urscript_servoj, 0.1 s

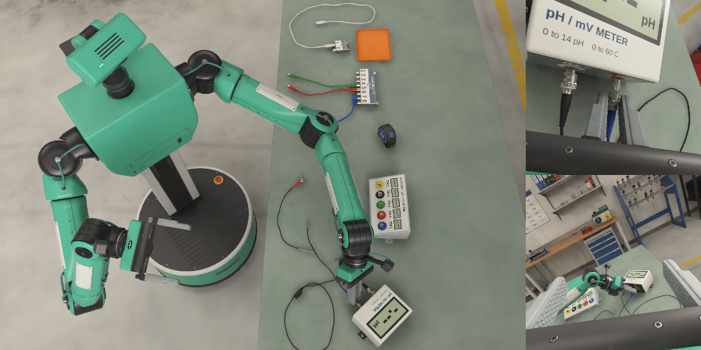R joints 51 25 -14 128 -128 72 30, 586 -121 400, 73 68 -7, 64 -72 -27, 110. L joints 70 29 -64 62 -106 59 36, 847 198 41, 47 -37 -80, 6 -89 45, 13. Torso joints 589. Camera 1020 -95 1310, -45 23 -86, 59 80 -10
servoj([0.8911, 0.4411, -0.2370, 2.2261, -2.2254, 1.2514, 0.5209]) # right
rq_move(0) # right
servoj([1.2194, 0.5105, -1.1101, 1.0829, -1.8460, 1.0331, 0.6274]) # left
rq_move(224) # left
set_torso([0.589])

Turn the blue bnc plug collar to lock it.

servoj([1.2235, 0.5038, -1.1088, 1.0687, -1.8401, 1.0378, 0.6199]) # left
rq_move(255) # left
